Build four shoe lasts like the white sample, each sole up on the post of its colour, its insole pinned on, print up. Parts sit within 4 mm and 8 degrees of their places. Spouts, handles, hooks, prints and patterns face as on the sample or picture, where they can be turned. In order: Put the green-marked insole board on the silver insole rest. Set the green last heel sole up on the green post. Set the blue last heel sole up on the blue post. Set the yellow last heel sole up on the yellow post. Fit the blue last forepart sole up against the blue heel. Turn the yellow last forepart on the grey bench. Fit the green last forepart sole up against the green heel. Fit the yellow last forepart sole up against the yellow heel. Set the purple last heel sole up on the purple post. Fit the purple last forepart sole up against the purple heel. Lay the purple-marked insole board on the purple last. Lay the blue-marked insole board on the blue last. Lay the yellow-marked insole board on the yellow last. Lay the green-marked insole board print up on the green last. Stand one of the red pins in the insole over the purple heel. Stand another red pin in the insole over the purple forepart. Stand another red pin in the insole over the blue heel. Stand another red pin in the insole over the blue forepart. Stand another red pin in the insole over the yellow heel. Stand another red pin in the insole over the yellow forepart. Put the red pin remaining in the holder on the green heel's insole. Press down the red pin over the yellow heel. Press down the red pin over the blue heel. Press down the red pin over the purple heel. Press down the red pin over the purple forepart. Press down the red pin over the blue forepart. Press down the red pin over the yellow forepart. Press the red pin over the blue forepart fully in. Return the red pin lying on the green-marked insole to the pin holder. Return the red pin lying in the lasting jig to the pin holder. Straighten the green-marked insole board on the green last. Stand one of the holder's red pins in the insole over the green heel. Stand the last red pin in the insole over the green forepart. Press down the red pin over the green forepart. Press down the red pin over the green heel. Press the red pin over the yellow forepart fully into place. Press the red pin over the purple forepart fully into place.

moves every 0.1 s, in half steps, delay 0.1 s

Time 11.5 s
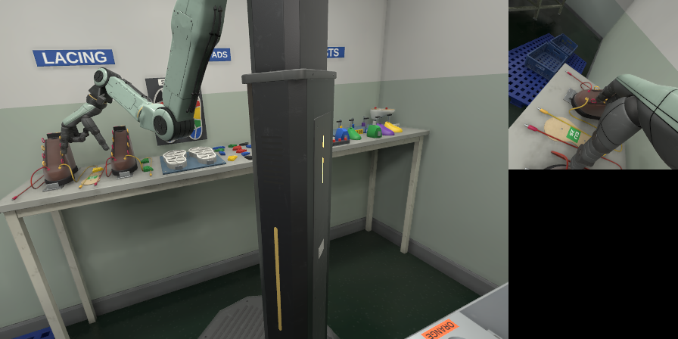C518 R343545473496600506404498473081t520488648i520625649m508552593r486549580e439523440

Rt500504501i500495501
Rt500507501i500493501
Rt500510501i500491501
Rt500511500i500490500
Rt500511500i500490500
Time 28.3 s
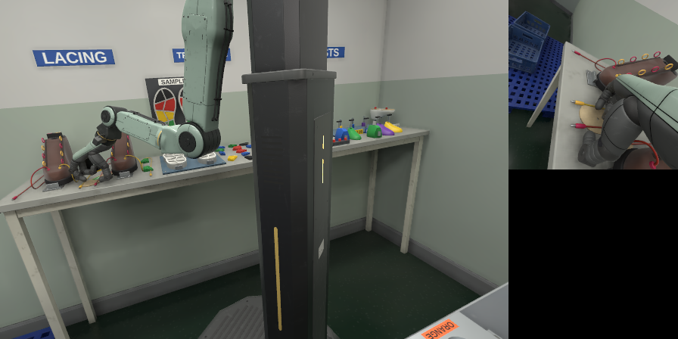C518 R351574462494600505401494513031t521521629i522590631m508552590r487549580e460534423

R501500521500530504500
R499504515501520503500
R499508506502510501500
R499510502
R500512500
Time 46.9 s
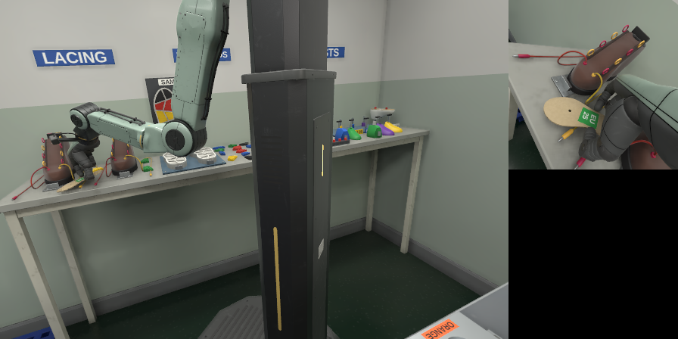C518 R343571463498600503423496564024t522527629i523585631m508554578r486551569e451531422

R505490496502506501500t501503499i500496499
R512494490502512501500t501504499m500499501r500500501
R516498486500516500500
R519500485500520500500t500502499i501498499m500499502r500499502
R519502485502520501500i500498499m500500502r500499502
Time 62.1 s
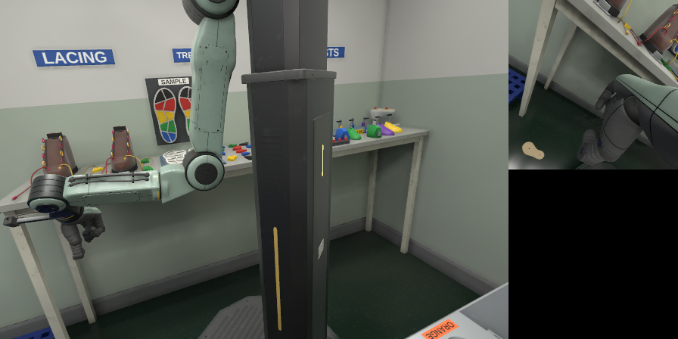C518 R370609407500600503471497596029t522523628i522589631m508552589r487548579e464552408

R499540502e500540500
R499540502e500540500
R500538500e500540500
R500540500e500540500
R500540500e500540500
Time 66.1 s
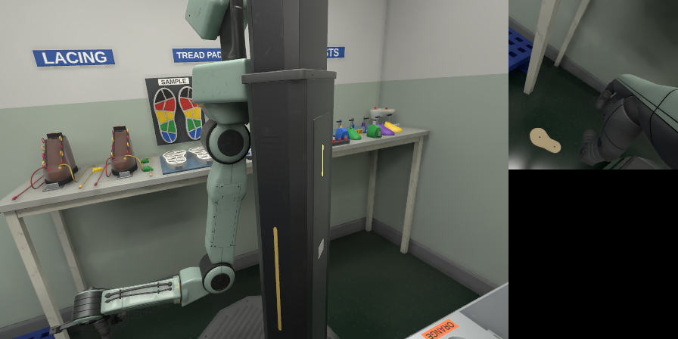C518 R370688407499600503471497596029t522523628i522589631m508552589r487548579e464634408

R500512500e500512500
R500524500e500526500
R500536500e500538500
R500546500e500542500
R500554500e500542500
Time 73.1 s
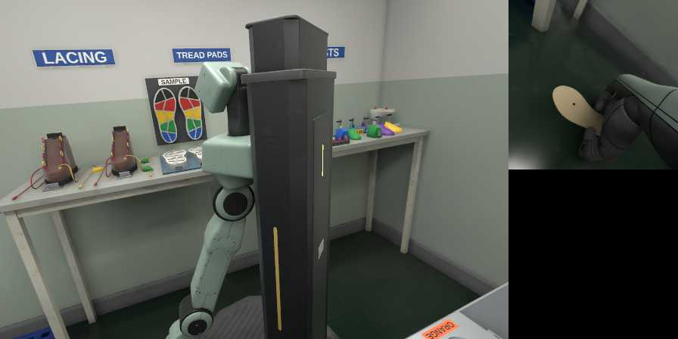C518 R368781412500600503472497596022t522527628i523585630m508552581r487548572e444670402

hold
Rt500503499r500501498
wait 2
R502496501
R502492501
R500490500
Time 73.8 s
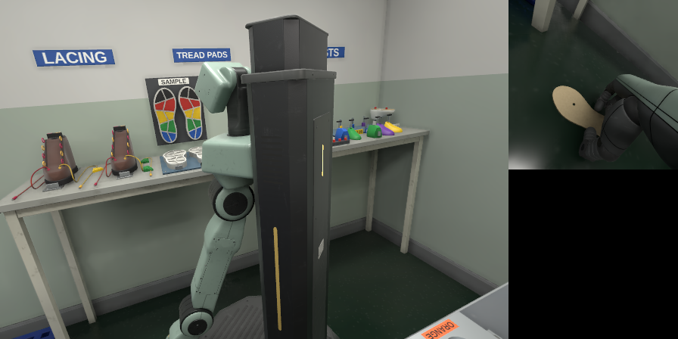C518 R368781412500600503472497596023t522527629i523585631m508553578r487550569e445670402

R500488500
R500486500
R500484500
R500482500
R500482500
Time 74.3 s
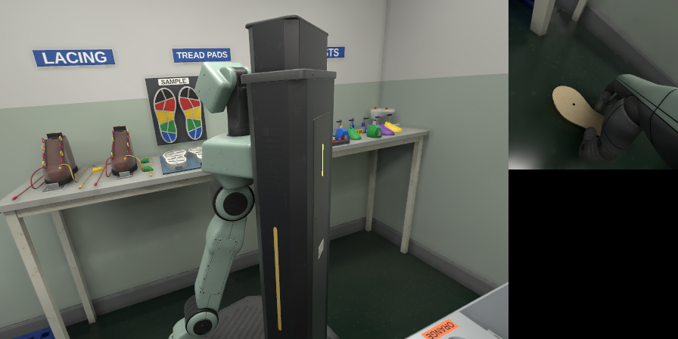C518 R368777412500600503472497596023t522527629i523585631m508553578r487550569e448672404

R500482500
R500484500
R500484500
R500486500
R500492500
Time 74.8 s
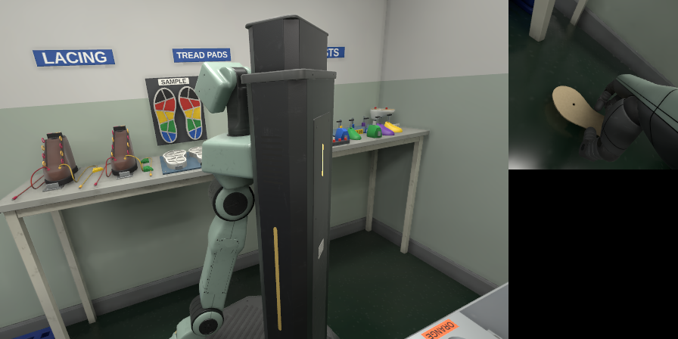C518 R368773412500600503472497596023t522527629i523585631m508553578r487550569e452673405

hold
hold
hold
R500496500
R500490500e498490499
R500484500e498480499
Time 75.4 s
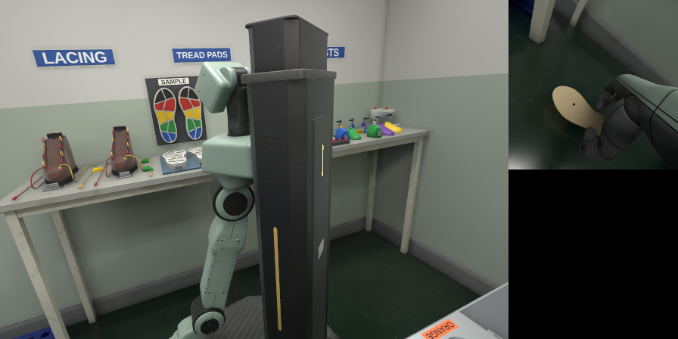C518 R368771412500600503472497596023t522527629i523585631m508553578r487550569e453673405

R498478499e498476499
R500472500e498472499
R500466500e498464499
R500460500e500460500
R500454500e502460501
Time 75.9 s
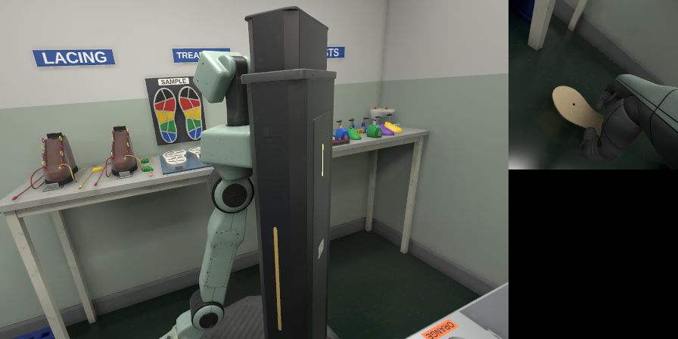C518 R368764412500600503472497596023t522527629i523585631m508553578r487550569e453666405

R500450500e506460501
R500450500e505460503
R500456500e500460500
R500460500e500460500
R500460500e500460500
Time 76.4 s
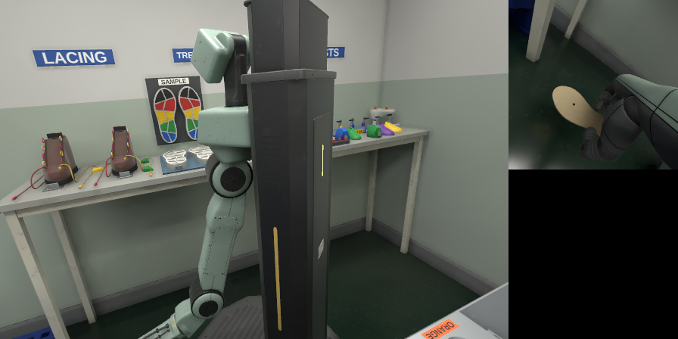C518 R368751412500600503472497596023t522527629i523585631m508553578r487550569e454655405

R500460500e500460500
R500462500e498460499
R500460500e498460499
R500460500e498458499
R500460500e498458499
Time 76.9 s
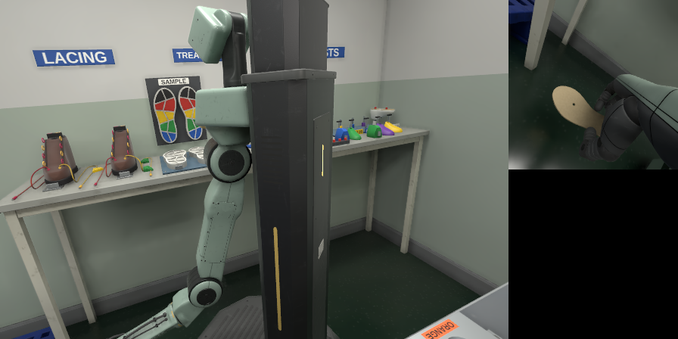C518 R368740412500600503472497596023t522527629i523585631m508553578r487550569e454644405

R500458500e500460500
R500458500e500460500
R500460500e500460500
R500462500e498460499
R500462500e498460499
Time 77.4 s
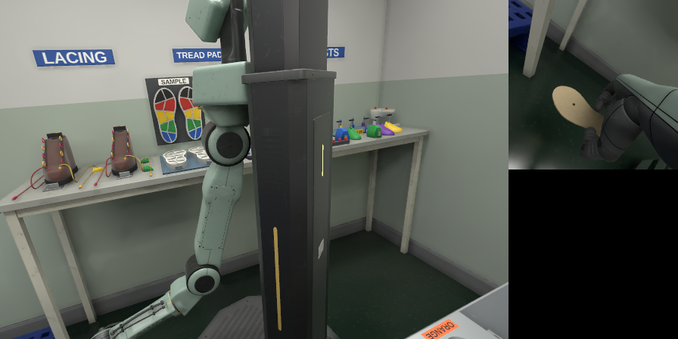C518 R368728412500600503472497596023t522527629i523585631m508553578r487550569e454632405

R500462500e498460499
R500458500e500460500
R500458500e500460500
R500460500e500460500
R500462500e500460500
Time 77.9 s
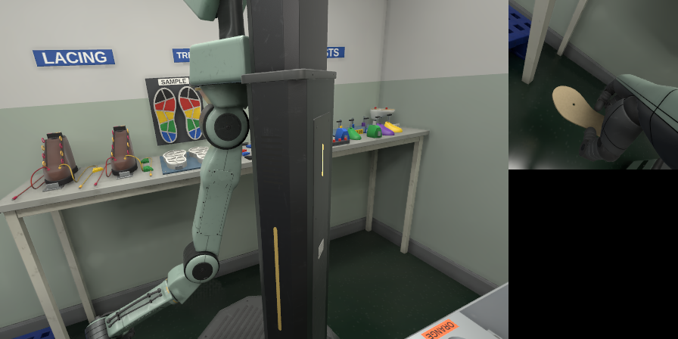C518 R368718412500600503472497596023t522527629i523585631m508553578r487550569e454621405

R500460500e498460499
R500458500e500460500
R500460500e500460500
R500462500e498460499
R500460500e500460500
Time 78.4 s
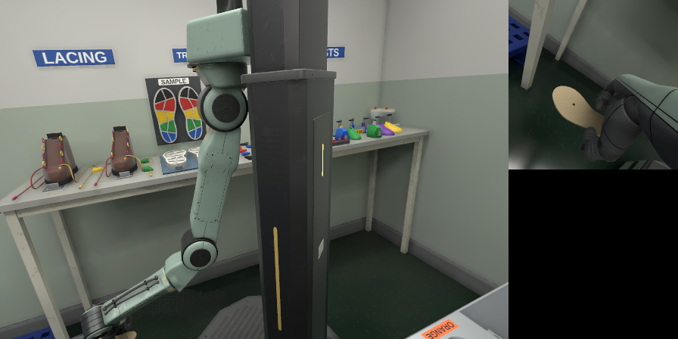C518 R368706412500600503472497596023t522527629i523585631m508553578r487550569e454610405

R500458500e502460501
R502462501e500460500
R500462500e498458499
R499458502e500458500
R500454500e500458500
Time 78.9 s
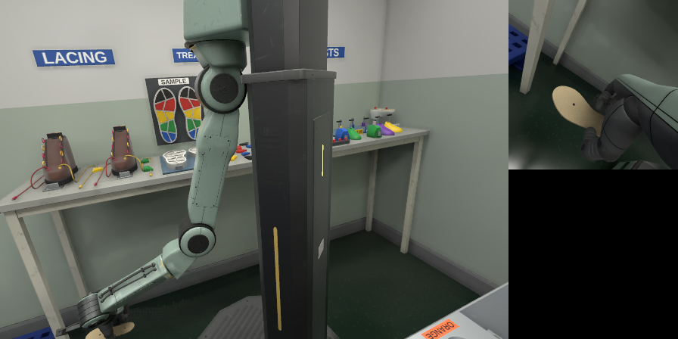C518 R368695412500600503472497596023t522527629i523585631m508553578r487550569e454599405

R500456500e500458500
R500460500e498458499
R500460500e498458499
R500458500e500458500
R500458500e500458500
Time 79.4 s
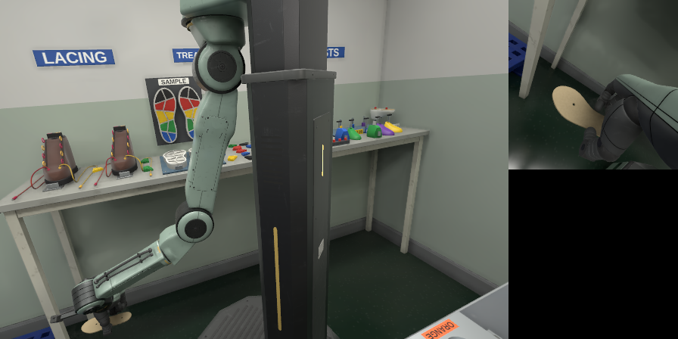C518 R368685413500600503472497596023t522527629i523585631m508553578r487550569e454587405

R500460500e498458499
R500466500e496458498
R500470500e492458498
R500478500e495468497
R500484500e498482499
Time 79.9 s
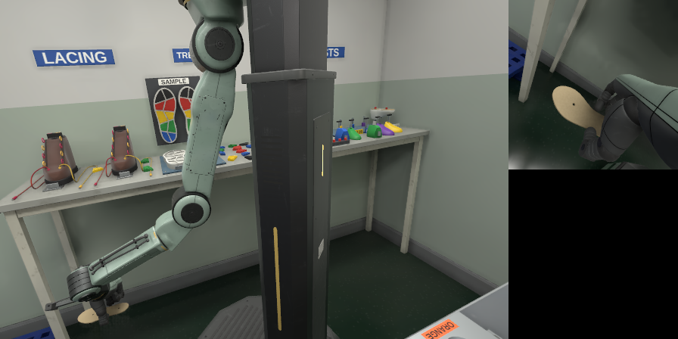C518 R368673412500600503472497596023t522527629i523585631m508553578r487550569e453575405

R500490500e502494501
hold
hold
hold
R500494500
R500484500e500486500
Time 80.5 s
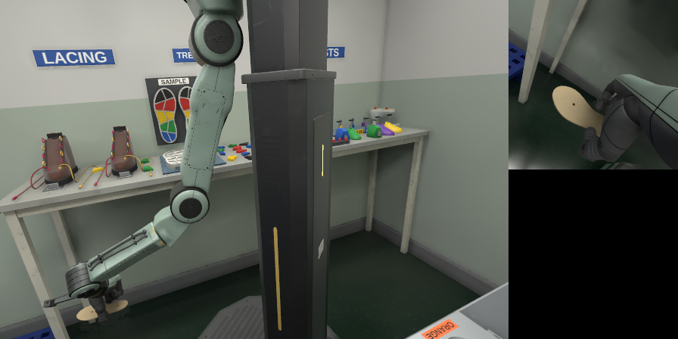C518 R368671412500600503472497596023t522527629i523585631m508553578r487550569e452573405

R500472500e498470499
R500462500e500460500
R500452500e504460502
R500446500e508460502
R500452500e504460502
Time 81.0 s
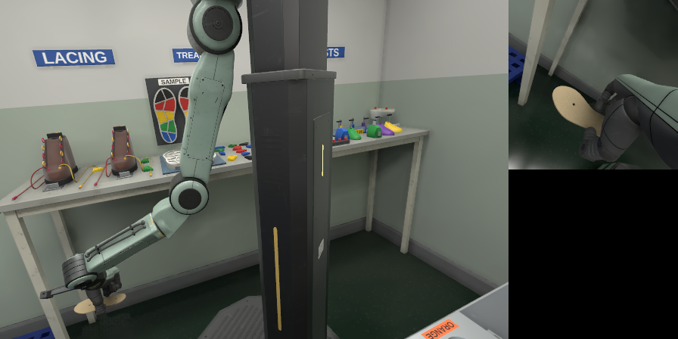C518 R368663412500600503472497596023t522527629i523585631m508553578r487550569e453565405

R500460500e500460500
R500460500e500460500
R500462500e498460499
R500462500e498460499
R500460500e500460500
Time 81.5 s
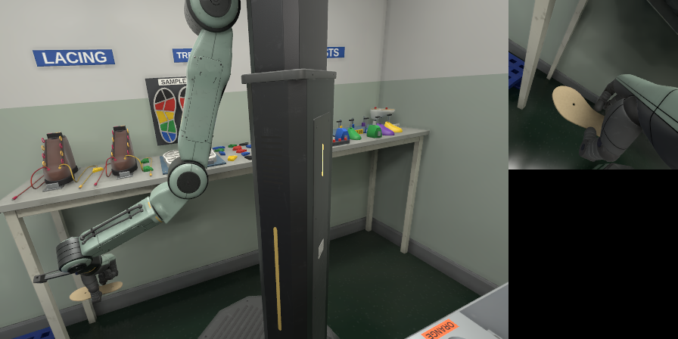C518 R368652412500600503472497596023t522527629i523585631m508553578r487550569e454554405

R500458500e500460500
R500460500e498460499
R500460500e500460500
R500460500e500460500
R500460500e500460500
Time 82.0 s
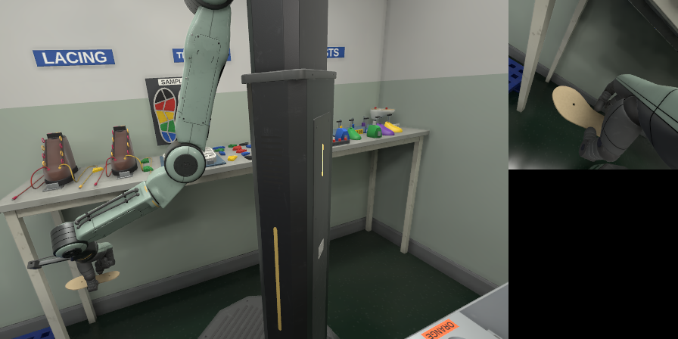C518 R368639412500600503472497596023t522527629i523585631m508553578r487550569e454543405

R500460500e500460500
R500466500e496458498
R500478500e490462497
R500490500e495480497
hold
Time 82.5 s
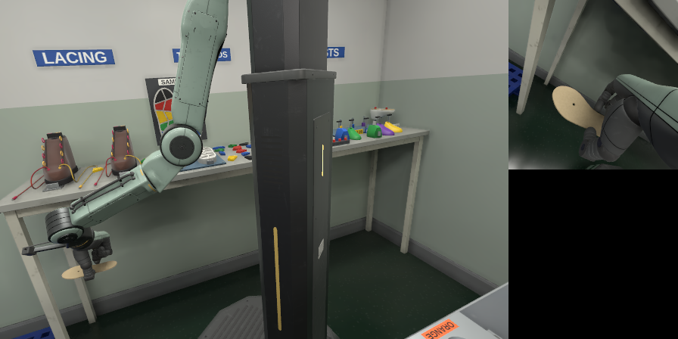C518 R368630412500600503472497596023t522527629i523585631m508553578r487550569e453532405

hold
hold
hold
R503488504
R506472505501502503500
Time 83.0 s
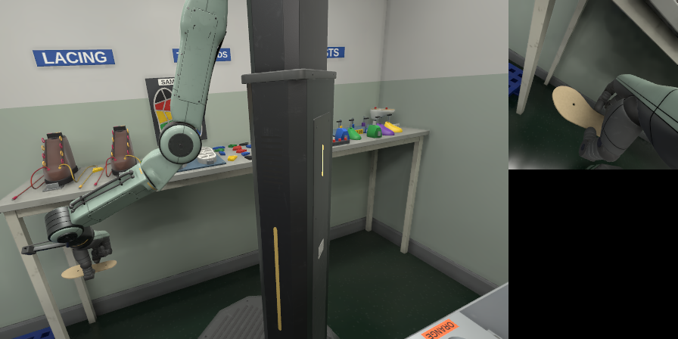C518 R368630412500600503472497596023t522527629i523585631m508553578r487550569e453532405

R513450509502504505500
R518430514503506506500
R522416518503506506500
R522408518503508508500
R524402519503508508500
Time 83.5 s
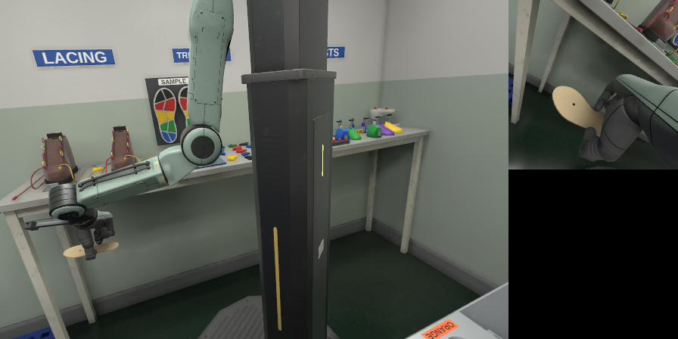C518 R372612416495600505476493597023t522527629i523585631m508553578r487550569e464535409

R526398520503508508500
R526394523503510508500
R526394523504510509500
R524396524505510507500
R522396527503510506500
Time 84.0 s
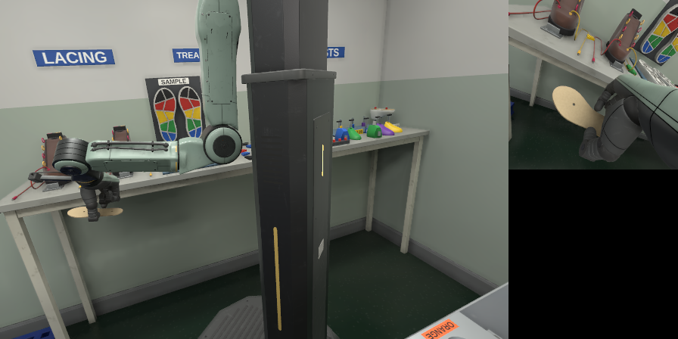C518 R379586421487599508484490598023t522527629i523585631m508553578r487550569e477536413

R519394533503510508500
R519396537504508509500
R517402536505508507500
R515412532503508506500
R511432526503506506500
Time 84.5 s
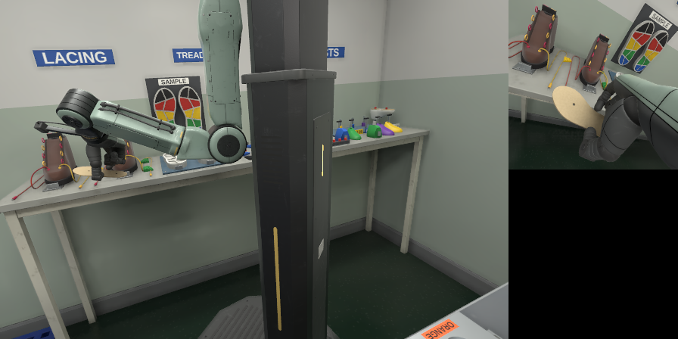C518 R384556431480597512494486599023t522527629i523585631m508553578r487550569e480536414

R506456519503504504500
R502478510
R501492503
hold
hold
hold
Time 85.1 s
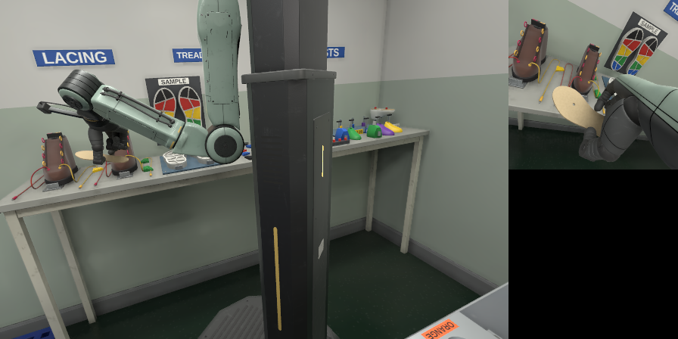C518 R386547434478597514497485599023t522527629i523585631m508553578r487550569e479536413

B500500502
B499500507
B498500515
B496500523
B495500530
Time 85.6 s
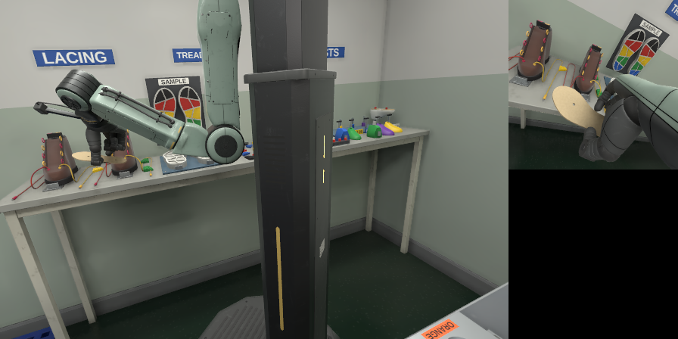C518 R385547431477597513494485599023t522527629i523585631m508553578r487550569e479536413

B494500537
B494500543
R498500499 B493500548
B492500553
B491500557
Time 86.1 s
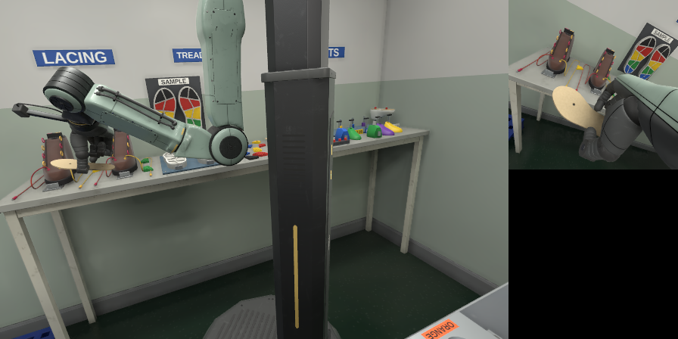C518 R385547411476597509478485596023t522527629i523585631m508553578r487550569e481536408

B491499561
B490499563
B490499565
B490499566
B490499567
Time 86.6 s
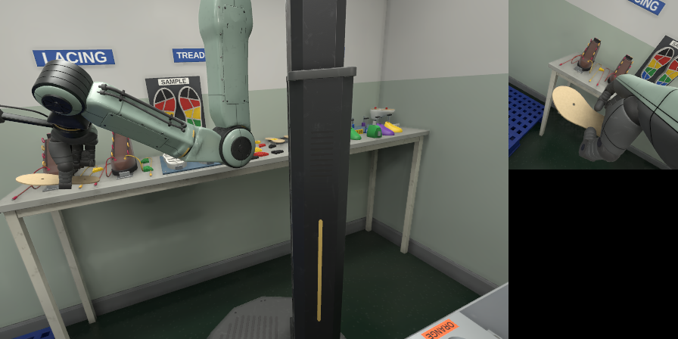C518 R392547382474596503456485588023t522527629i523585631m508553578r487550569e485536402

R501500498 B490499566
B490499564
B490499562
B491499559
B492499555
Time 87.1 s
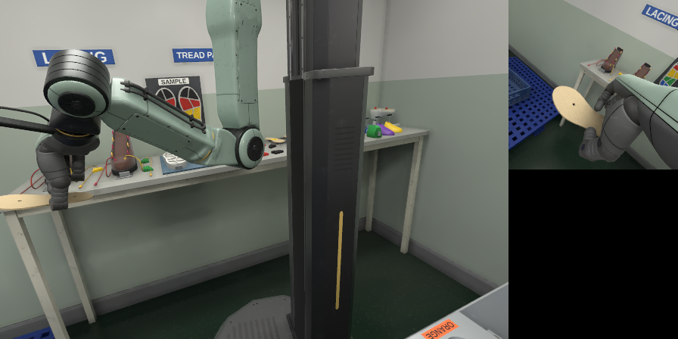C518 R406547354474596497435485575023t522527629i523585631m508553578r487550569e491536397

R499500502 B492499550
B493500545
B494500540
B495500534
B496500528
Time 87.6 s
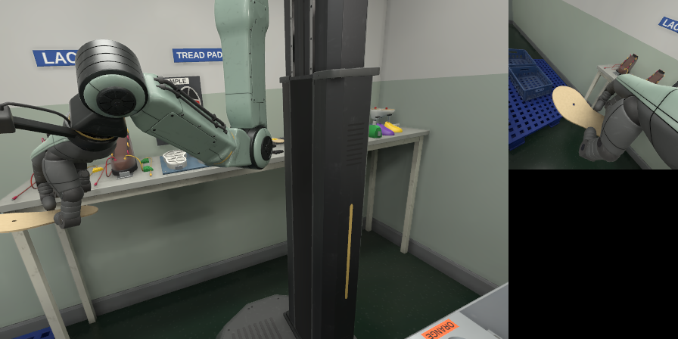C518 R419547338475596493424485563023t522527629i523585631m508553578r487550569e496536394

R499500502 B497500520
B498500513
hold
B498500501
B493500500
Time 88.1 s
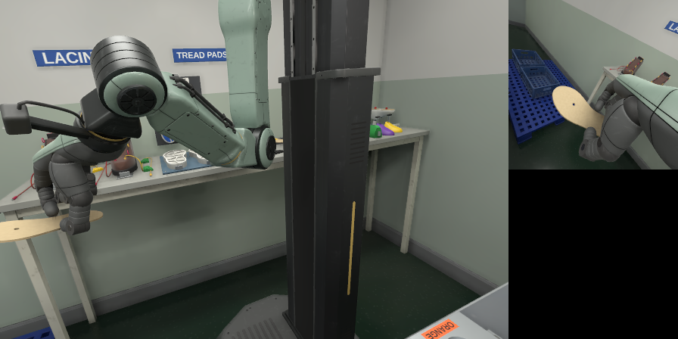C518 R425547333475596491420485558023t522527629i523585631m508553578r487550569e498536394

R499498502 B487500500
B481500499
B476500499
B472500499
B467500499
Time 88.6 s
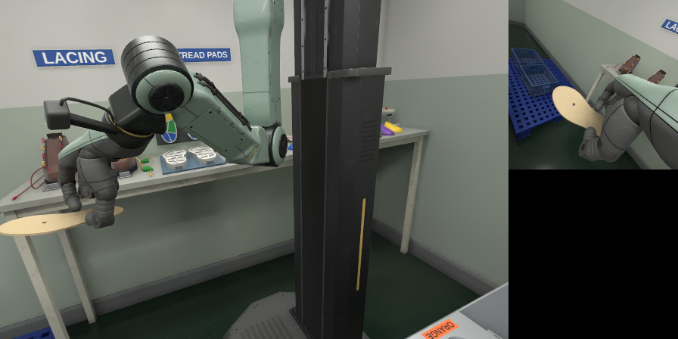C518 R433547337476597491420485558023t522527629i523585631m508553578r487550569e505536397

B462500499
B457500499
B453500500
B450500500
B447500500
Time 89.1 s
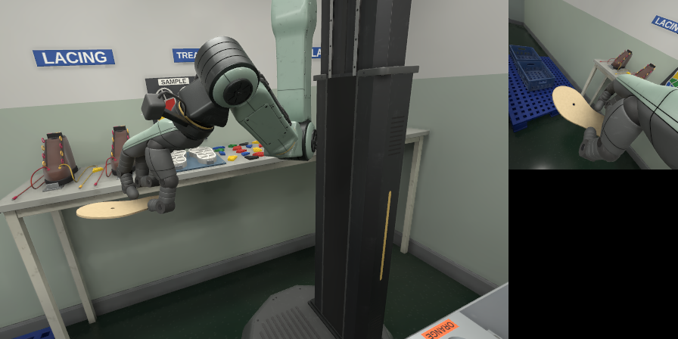C518 R454547346475597491420485558023t522527629i523585631m508553578r487550569e525536406

B444500500
B440500500
B438500500
B437500500
B436500500
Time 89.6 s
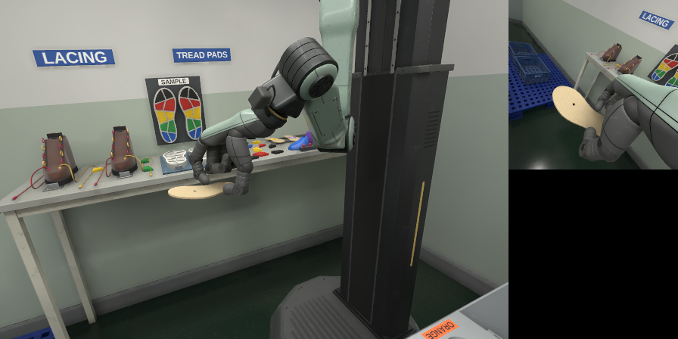C518 R484547359475596491420485558023t522527629i523585631m508553578r487550569e554536418

B435500500
B435500500
B435500500
B436500500
B437500500
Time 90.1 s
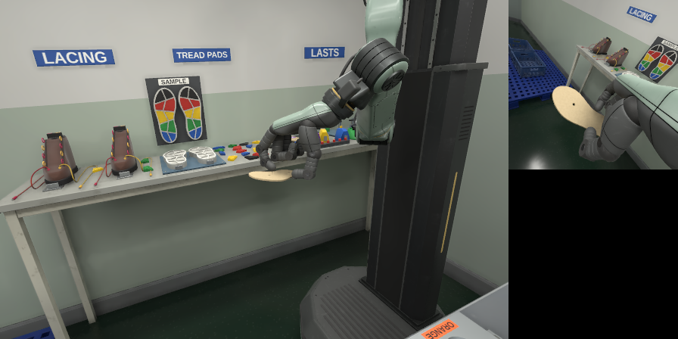C518 R517547373475596491420485558023t522527629i523585631m508553578r487550569e587536432

B439500500
B441500500
B443500500
B446500500
B449500500
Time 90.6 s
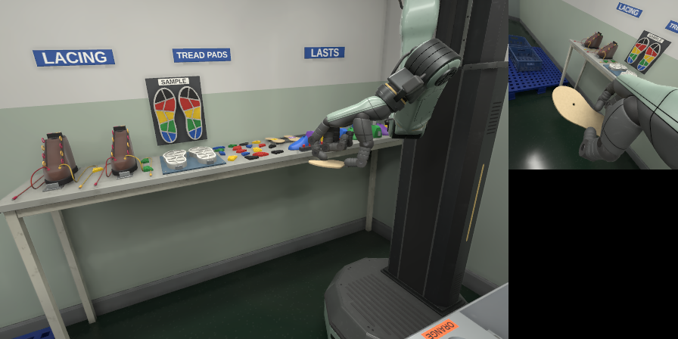C518 R547547386475596491420485558023t522527629i523585631m508553578r487550569e618536446

B453500500
B457500500
B461500500
B466500500
B471500500
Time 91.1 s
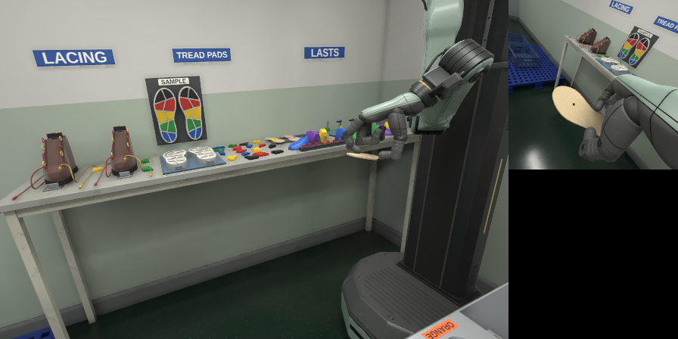C518 R570547396475596491420485558023t522527629i523585631m508553578r487550569e642536456

B476500500
Rt499503499r500501500 B481500500
B486500500
B492500500
hold
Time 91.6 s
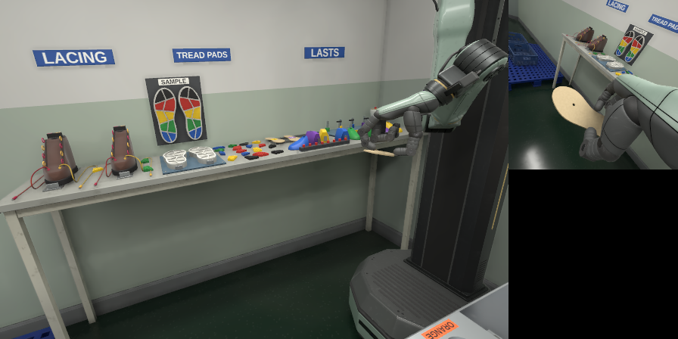C518 R580547400475596491420485558023t521527629i523585631m508553578r487551569e653536461

B500500496
B500500488
B500500479
R502500501500502500500 B500500471
B500500464
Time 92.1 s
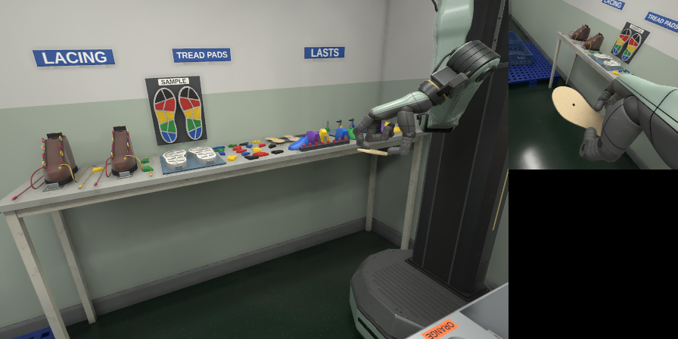C518 R577547405475596492423485561023t521527629i523585631m508553578r487551569e653536462

R497500501 B500500457
B500500451
B500500446
B500500442
B500500438
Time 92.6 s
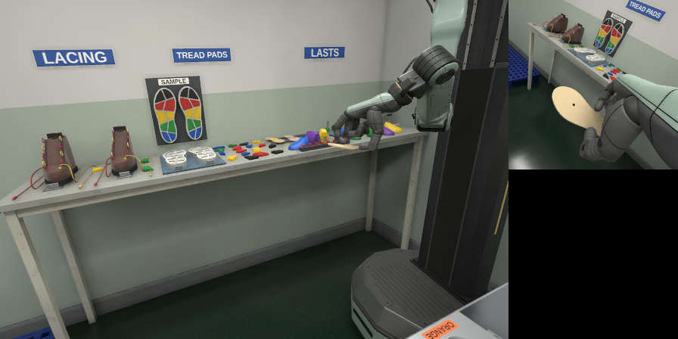C518 R566547423474597497436485575023t521527629i523585631m508553578r487551569e652536465

B500500436
B500500435
B500500435
B500500435
B500500437
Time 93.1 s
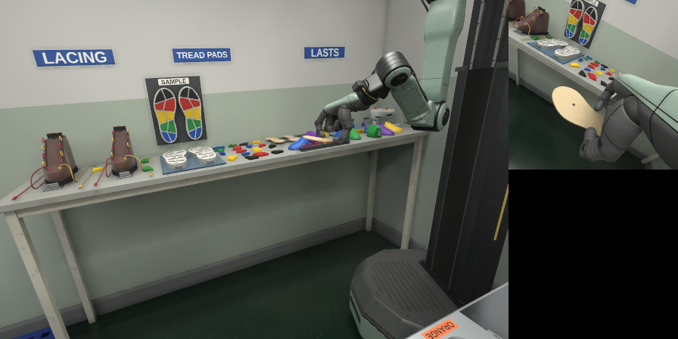C518 R558547451474597503456485589023t521527629i523585631m508553578r487551569e651536470

B500500440
B500500444
B500500448
B500500454
B500500461
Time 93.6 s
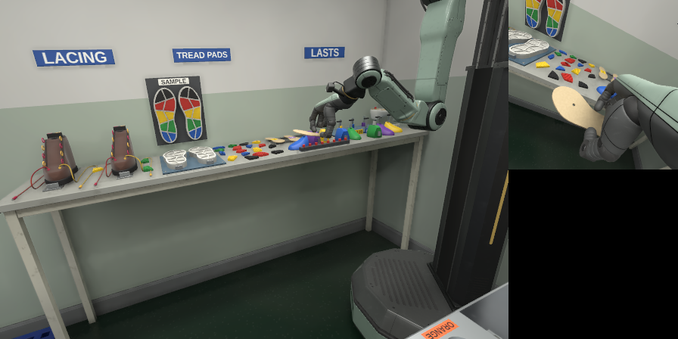C518 R557547476475597509476485596023t521527629i523585631m508553578r487551569e652536475

B500500468
R501500498 B500500476
B500500484
B500500492
hold
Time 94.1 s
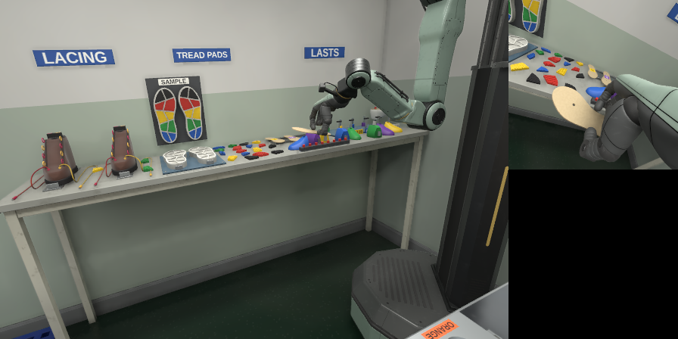C518 R558547487476597511486485598023t521527629i523585631m508553578r487551569e653536477

hold
R501500503
R501500512500504500500
R502500526499508502500
R505500550497516501500
R509502577497524501500
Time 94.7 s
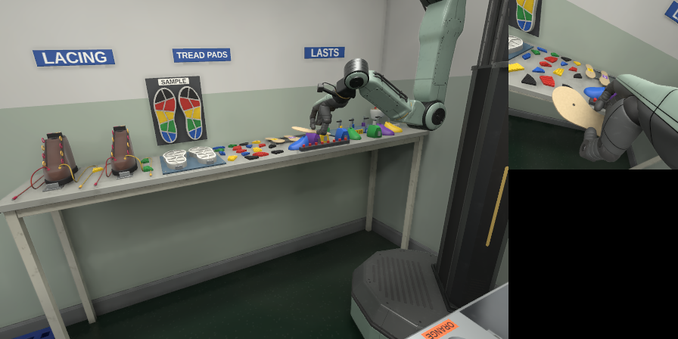C518 R558547490476596512489485598023t521527629i523585631m508553578r487551569e653536477

R511502600496532503500
R511502617495538502500
R513500622496540503500
R515502627497540501500
R515502627497540501500
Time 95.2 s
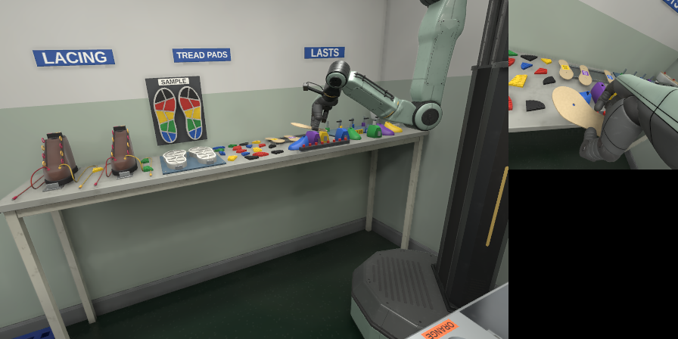C518 R561548514478597513515490598023t521527629i523585631m508553578r487551569e648536478

R513502626499540502500
R513502626499540502500
R514502625499540502500
R514502625499540502500
R513504626499540502500
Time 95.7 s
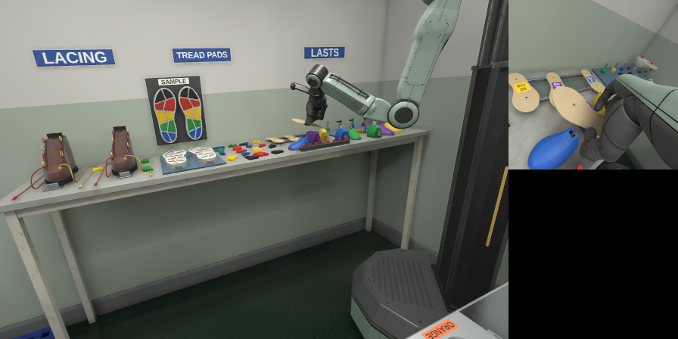C518 R565549553483597517554495584023t521527629i523585631m508553578r487551569e634533486

R513510626496540503500
R513518622495540502500
R509528599490538497500
R506536575487534495500
R504538556486530493500
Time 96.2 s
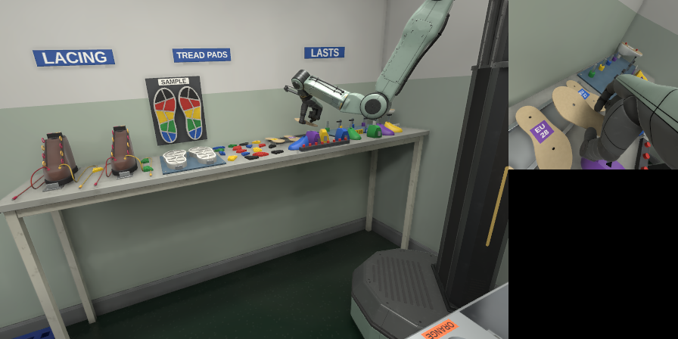C518 R569553585489598516581500559023t521527629i523585631m508553578r487551569e618525505

R501538537483526489500
R499536524482524486500
R499530515486518488500t501503499
R500520509490512493500
R501510503495506497500
